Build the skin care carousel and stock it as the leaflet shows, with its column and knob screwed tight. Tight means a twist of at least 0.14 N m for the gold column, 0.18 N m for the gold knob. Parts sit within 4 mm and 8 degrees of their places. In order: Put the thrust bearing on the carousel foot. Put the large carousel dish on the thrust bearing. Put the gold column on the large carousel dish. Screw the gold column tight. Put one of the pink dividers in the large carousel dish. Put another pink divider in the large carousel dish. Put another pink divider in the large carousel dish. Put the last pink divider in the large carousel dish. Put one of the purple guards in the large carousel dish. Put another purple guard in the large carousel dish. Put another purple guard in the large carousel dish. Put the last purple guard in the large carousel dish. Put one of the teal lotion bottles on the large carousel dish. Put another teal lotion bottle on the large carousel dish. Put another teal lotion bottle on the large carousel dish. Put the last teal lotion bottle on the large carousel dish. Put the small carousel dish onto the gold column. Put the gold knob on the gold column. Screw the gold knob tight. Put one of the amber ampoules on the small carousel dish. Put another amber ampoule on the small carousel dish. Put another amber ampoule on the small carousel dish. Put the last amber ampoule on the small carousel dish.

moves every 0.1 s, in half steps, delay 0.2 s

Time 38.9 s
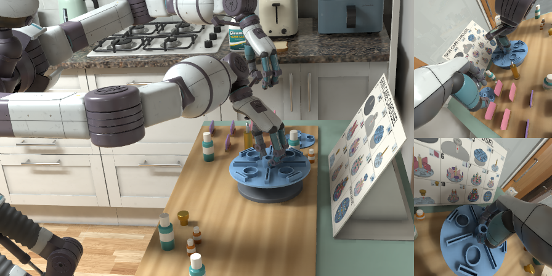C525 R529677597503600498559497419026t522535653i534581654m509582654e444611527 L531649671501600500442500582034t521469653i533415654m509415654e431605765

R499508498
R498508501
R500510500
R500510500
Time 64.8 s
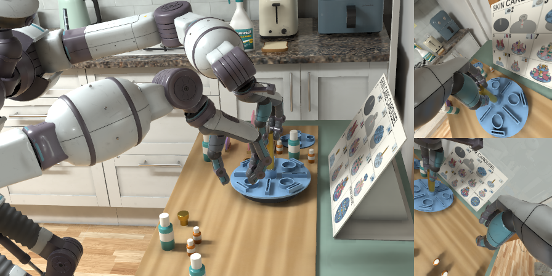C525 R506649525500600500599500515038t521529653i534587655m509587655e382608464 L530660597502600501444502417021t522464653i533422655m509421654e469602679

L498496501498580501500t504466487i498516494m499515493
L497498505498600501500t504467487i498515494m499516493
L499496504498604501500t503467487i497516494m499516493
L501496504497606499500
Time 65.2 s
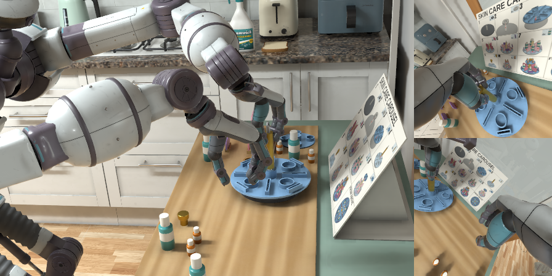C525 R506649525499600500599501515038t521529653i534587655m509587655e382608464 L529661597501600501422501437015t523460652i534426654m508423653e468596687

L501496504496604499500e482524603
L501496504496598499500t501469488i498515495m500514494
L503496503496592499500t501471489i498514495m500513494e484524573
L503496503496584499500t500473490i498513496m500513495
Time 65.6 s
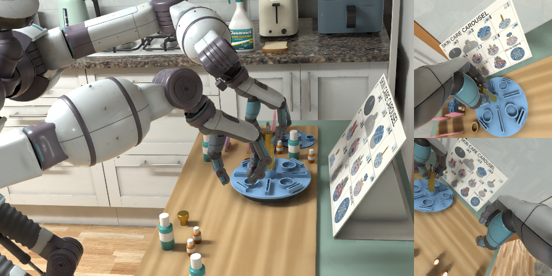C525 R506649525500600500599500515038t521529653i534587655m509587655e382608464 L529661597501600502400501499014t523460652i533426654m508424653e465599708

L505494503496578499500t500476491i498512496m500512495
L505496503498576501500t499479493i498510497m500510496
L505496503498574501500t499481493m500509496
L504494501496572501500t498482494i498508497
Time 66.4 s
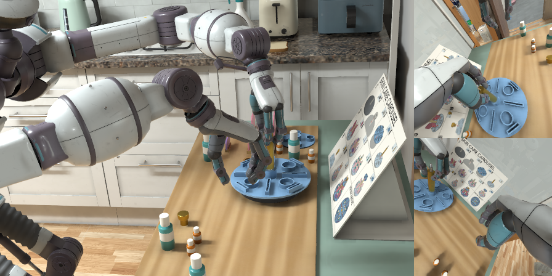C525 R506649525500600500599500515038t521529653i534587655m509587655e382608464 L529661597501600501466499594015t523461653i533426654m508424654e463615718

L506498498500598500500
L504498499501580502500t498480493m500510496
L503496497501542502500t498478492i498511496m500511495
Lt498477492m500512495
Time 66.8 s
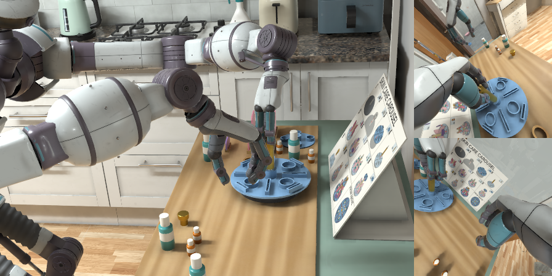C525 R506649525500600500599500515038t521529653i534587655m509587655e382608464 L529661597502600500529499596015t523460652i534425654m508423654e467633701

hold
Li497511496
L500500500500500500500
hold
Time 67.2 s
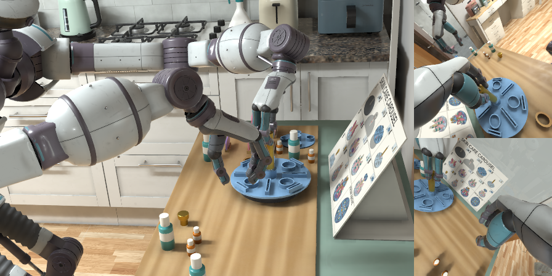C525 R506649525500600500599500515038t521529653i534587655m509587655e382608464 L529661598501600500546499589015t523460652i534426654m509423654e468633695

hold
hold
L500500500
hold
hold
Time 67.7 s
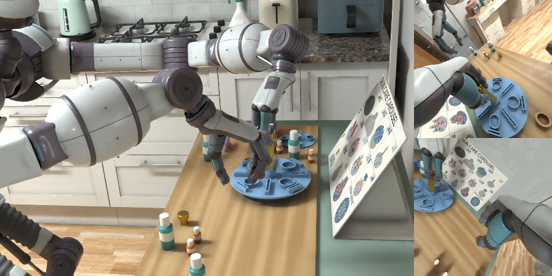C525 R506649525500600500599500515038t521529653i534587655m509587655e382608464 L529661598501600500546499589015t523460652i533426654m509423654e468633695

hold
L503498497500498500500t499484495i499508498m500508497
L505496496502496499500t500495499i500502499m500503499
L503496497502496499500t500501500i500499500m500499500
L503496497502490499500
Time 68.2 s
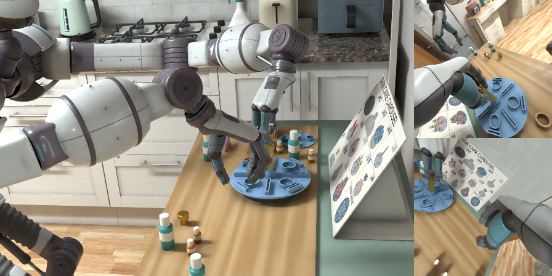C525 R506649525500600500599500515038t521529653i534587655m509587655e382608464 L529661598501600500546499589015t522460652i534426654m509423654e468633695

L503498497502458499500t499500500i499499500m500499500
L504498499501422497500t499500500
L501498502499408498500t499502500i499498500m500497500e481498593
L499498503497410499500t500502499i500497499
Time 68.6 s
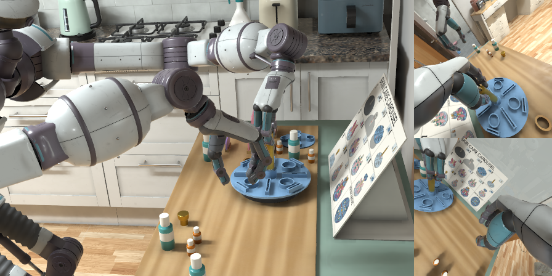C525 R506649525500600500599500515038t521529653i534587655m509587655e382608464 L530661597501600502533497594020t523463653i534423654m509422654e468633698

L498498501497414497500
L499500498497416497500t500500499
L499500498497416499500i500498500m500499500e492496526
L500500500499416498500t500500501i500499501
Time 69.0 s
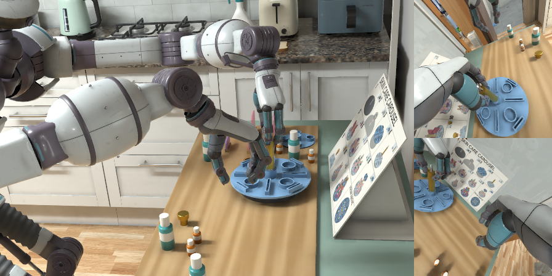C525 R506649525500600500599500515038t521529653i534587655m509587655e382608464 L530660597501600503469498595025t522465652i534420654m509419654e464631714

L499500498499416498500t500500501
L499500498501414497500
L499502498501408497500e514482460
L499502498501400497500
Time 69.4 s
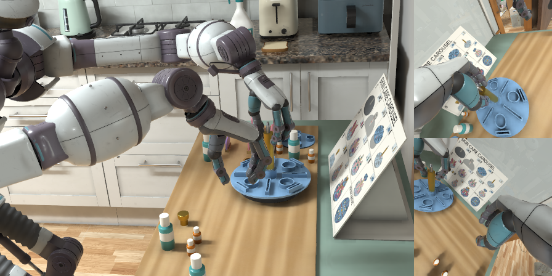C525 R506649525500600500599500515038t521529653i534587655m509587655e382608464 L530660597500600501420499561027t522466653i534418654m509418654e464630716

L499500498503396497500
L499500498504396499500e521488400
L499500496504396499500e519466394
L499500496504394501500e514426396
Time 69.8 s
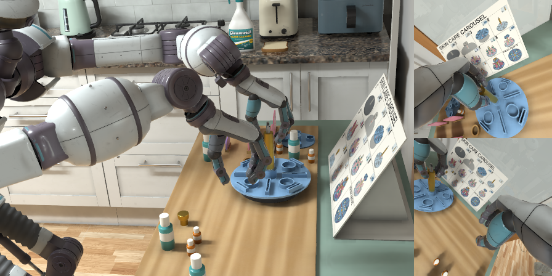C525 R506649525500600500599500515038t521529653i534587655m509587655e382608464 L530660597501600500400501495027t521466653i534419655m509418654e467628705

L499500498504394501500e508398392
L500494500506414498500i500499500e501408409
L498496501506454500500t500501500
L501498502m500499500
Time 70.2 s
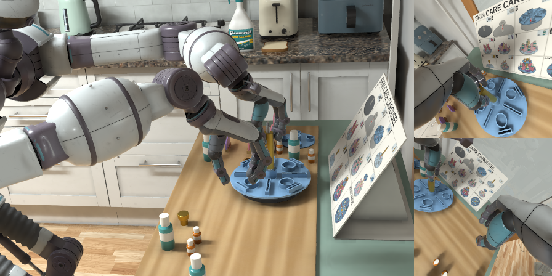C525 R507649525500600500599500515038t521529653i534587655m509587655e382608464 L530661597501600499431500428027t522466653i534419655m509418654e470615685

L501500504503498501500
hold
L500498500500500500500
L499500498t500497500i500503500m500503500e499492503
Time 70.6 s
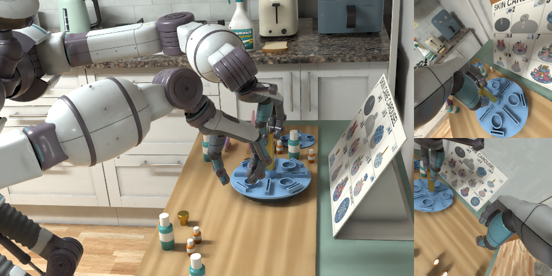C525 R506649525500600500599500515038t521529653i534587655m509587655e382608464 L530660597501600502447502415028t521466653i534418655m509418654e470610678

L500500500500502500500t500495500i500505500m500504500e497482505
L498500501500504500500t500495500i500505500m500504500e497478505
L498498501498506501500t500496500i500504500m500505500e498480507
L498500501498506501500t500497499i500501500m500501500e498480507
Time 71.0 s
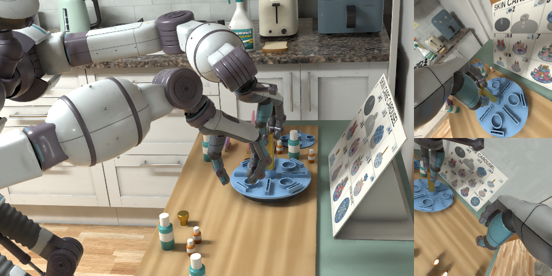C525 R506649525500600500599500515038t521529653i534587655m509587655e382608464 L530660597501600502446502416024t522464653i534420655m509419654e470608678

Lt501485495i499506497m499506497e497480505
L500500500500522500500t502472489i498512495m499511494e496478525
L500500500500560500500t503466486i498515494m499514493
L499498503500592500500t503466487i498516495m499515494e492482596
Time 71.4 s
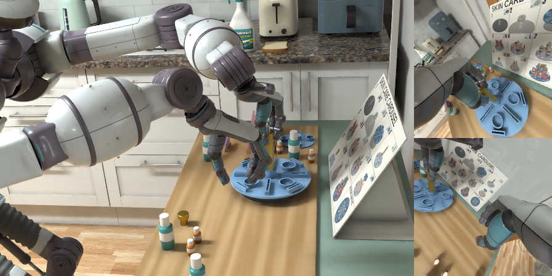C525 R506649525500600500599500515038t521529653i534587655m509587655e382608464 L529660597501600501443502418018t522462653i534424654m509422654e469604679

L499498504498604501500t503467487
L501498504498604501500i497515495e483502613
L501498504497604499500t503470488i497513495m500514494e480510610
L503498503496602499500t502474490i497511496m500512495
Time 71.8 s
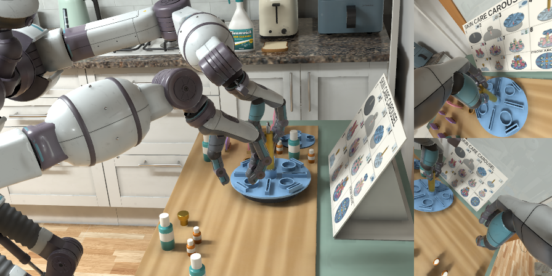C525 R506649525500600500599500515038t521529653i534587655m509587655e382608464 L529660597501600502408502460014t522459652i534426654m508423653e468601695

L503496503496598501500t501476492i498510497m500510496e481526582
L503496503496592501500t501478492i498509497m500509496
L504496501496584499500t500480493i498508497e487526549
L504496501496578499500t500481494m501508497
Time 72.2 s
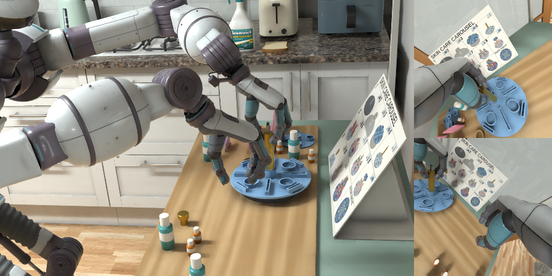C525 R506649525500600500599500515038t521529653i534587655m509587655e382608464 L529661597501600502405500531014t523459653i534425654m508423654e464604714

L504496501498576501500t500482494i498507498m501507497
L506496500498574501500t500481494m500508497
L506496498498574501500t500480493i498508497
L506496498498578501500e515570463
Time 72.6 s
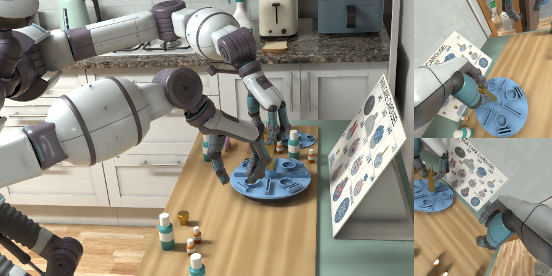C525 R506649525500600500599500515038t521529653i534587655m509587655e382608464 L529661597502600502438499579015t523460653i534425654m509423654e462610720

L506496498498582501500e518598441
L506496498498586501500e520600415
L504498499501592502500t499477492i498509497m500509496
L503498497501592502500t498476491i498511496m500510495
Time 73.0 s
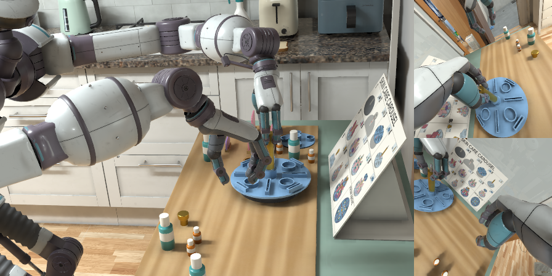C525 R506649525500600500599500515038t521529653i534587655m509587655e382608464 L529661597502600501489499599015t523460653i533425654m508424654e465624714

L503498495501560502500t498475491i498512496
Lm500511495
L501496497502504499500t498474490i498512496
hold
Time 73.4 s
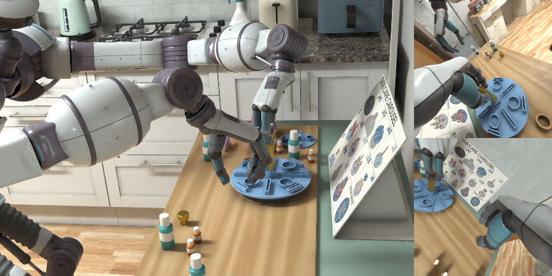C525 R506649525500600500599500515038t521529653i534587655m509587655e382608464 L529661598501600500545499589015t524460653i534425654m508424653e468631696

Lt499480493i498509497m500509496
L501496496500498500500t499493498i499503499m500503499
L503498495500496500500t500501500i500499500m500499500
L503498495502496499500
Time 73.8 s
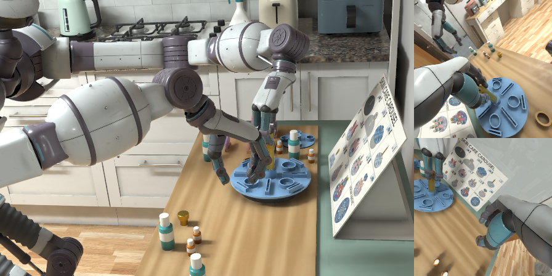C525 R506649525500600500599500515038t521529653i534587655m509587655e382608464 L529661598501600501547499588015t523459652i534425654m508423653e469631695

L503498495502490499500i500499500m500499500
L501498497500456500500t499500500i500499500m500499500
L502498499500422500500t499501500i500497500m500497500e484504584
L501498502499410498500t499501499i500496500
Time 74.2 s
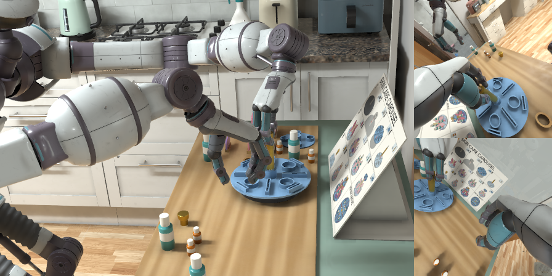C525 R506649525500600500599500515038t521529653i534587655m509587655e382608464 L529661597502600502543498590019t524463653i534423654m508422654e468631696

L498498501497414499500
L497498499497416497500i500499500
L499500496497418497500
L499500498497420499500
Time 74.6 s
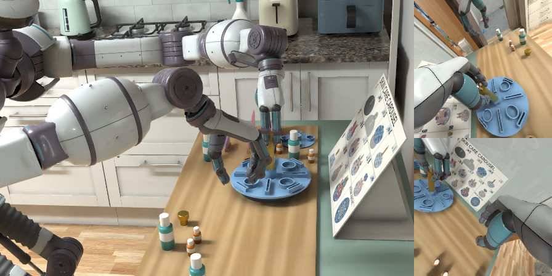C525 R506649525500600500599500515038t521529653i534587655m509587655e382608464 L530661597501600503486497599024t523464653i534419654m508420654e465630711

L500500500497418499500
L499500498499416498500
L499500496501414497500
L499500496501408497500
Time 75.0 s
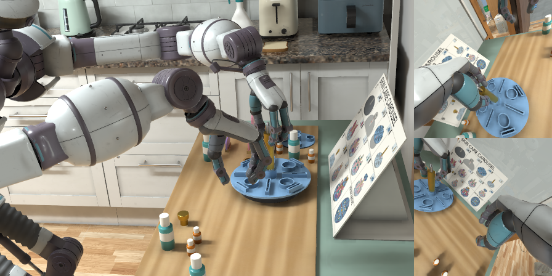C525 R506649525500600500599500515038t521529653i534587655m509587655e382608464 L530661597501600502433499574026t523466652i534419654m508419654e463627718

L499502498501402497500
L500502500501398497500t501499501e521484423
L501500497504396499500
L501500497504394499500t501499500e519474394
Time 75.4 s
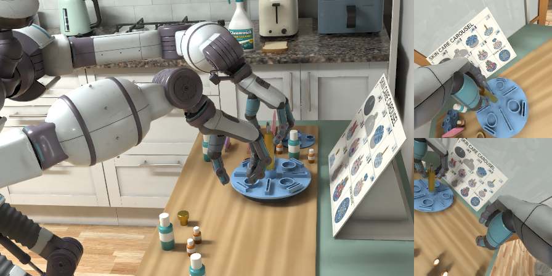C525 R506649525500600500599500515038t521529653i534587655m509587655e382608464 L530660597501600501404500527026t523466652i534419654m508419654e466625710

L499502496504394499500e514438392
L499500498504394499500e507400390
L499496498504406501500t499500500e500404399
L500496500504444501500t499501500i500499500m500499500
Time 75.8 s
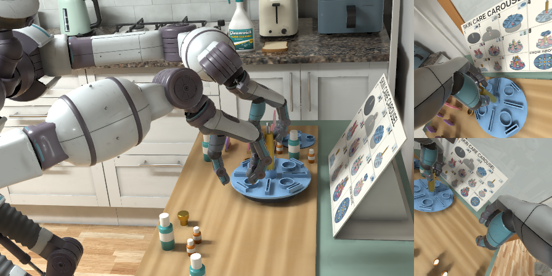C525 R506649525500600500599500515038t521529653i534587655m509587655e382608464 L530661597501600499416501446025t523465653i534419654m508419654e470619691

Lt498502500e499478471
hold
L501498504502500499500m501499501
Lt499499501i499501501m501501501
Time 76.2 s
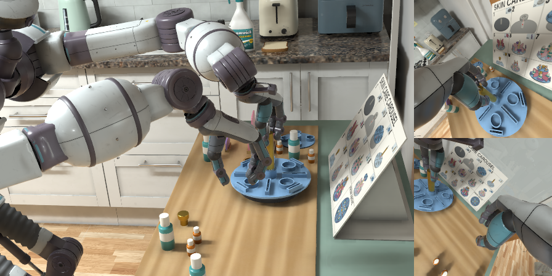C525 R506649525500600500599500515038t521529653i534587655m509587655e382608464 L530661596502600501447501416026t523465653i534419654m508419654e470607678

L500498500500502500500t500496501i499503501m500504501e499488503
L500500500501504502500i500504500m500505500e498484501
L500500500500504500500t500494500i500505500m500505500e497478503
L498500501500504500500t500493498i500504499m500503499e497478503
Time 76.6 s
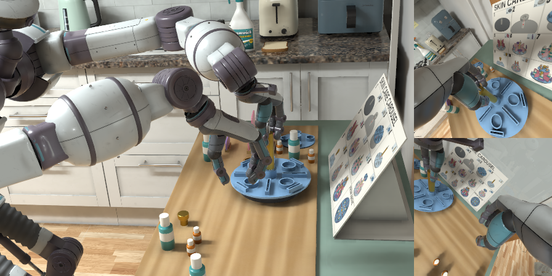C525 R506649525500600500599500515038t521529653i534587655m509587655e382608464 L530660597502600501446502416025t521465653i534419655m509419655e469605678

L499500503500506500500t501482494i499508497m499508496e497480505
L500500500500518500500t502474490i498511496m499512494e494468515
L501498502500552500500t502474490e491460549
L501498504500586500500t502472489i498511496m500513494
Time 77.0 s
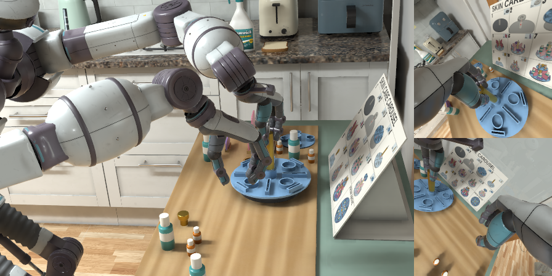C525 R506649525500600500599500515038t521529653i534587655m509587655e382609464 L530661597502600502443502418017t522461653i534424654m509423654e469601679

L501496504498602501500t502470489i498512496m499514494
L502496506498604501500
L502496506498604501500t502472489
L502496506498604501500t502473490i499510497m500512495e481522601
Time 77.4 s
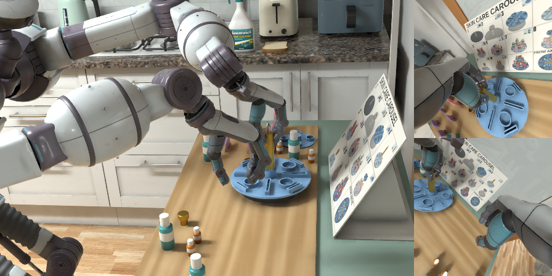C525 R506649525500600500599500515038t521529653i534587655m509587655e382608464 L529661597501600503410502457015t522460653i533425654m509423654e467596693

L504494505496598501500t501476491i499509497m500510495
L504494505496590501500t500477492i499508497m500509496e484526571
L506494504496584501500t499479493m500509496
L505494503496578501500t499480493i498507497m500508496
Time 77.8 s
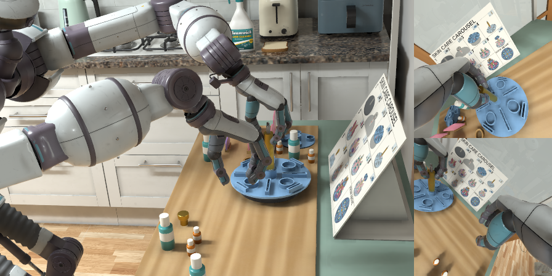C525 R506649525500600500599500515038t521529653i534587655m509587655e382609464 L529661597501600503404500528015t523460653i534425654m508424654e464601712

L506494504496574501500t498480493e498536520
L506494504498574501500
L505492503498572501500t499477492i499510497m500510496
L507492502498572501500t499473490i498512496m500513495e511572477
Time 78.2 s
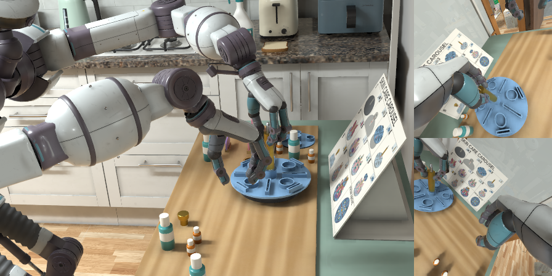C525 R506649525500600500599500515038t521529653i534587655m509587655e382609464 L529661597501600503435499576016t523460653i533424653m508424654e462607719

L507492502498578501500t499471489i498513496m500513494e518600452
L505494503498584501500i498513496m499514494e520612426
L504494501501592502500t499472490e521586398
L504496499501598502500t498474490i498512496m499513494
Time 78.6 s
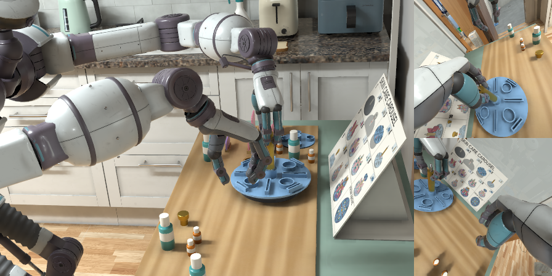C525 R506648525500600500599500515038t521529653i534587655m509587655e382608464 L529661598502600502483498598015t523460653i533425654m509423654e464622715

L503496497501574502500t498477492i498511497m500512495
L501494497501534502500t497479493i498510497m500511496
Lt497481493i498509497m500510496
L501496497502502499500t497482494i498507497m500509496
